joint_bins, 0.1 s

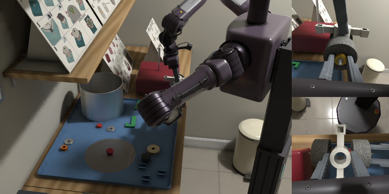R joints 117 13 -120 103 -69 33 146, 398 -60 196, -23 -10 -97, -46 89 2, 41. L joints 62 64 -119 125 21 7 -132, 367 13 149, 37 -90 -23, -93 -38 0, 25. Torso joints 825. Base. Camera -269 1296 1008, 45 -72 -52, -85 -53 1

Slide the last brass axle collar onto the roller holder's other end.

128 128 128 128 128 128 128 73 128 128 128 128 128 128 128 85 128 128 128 128
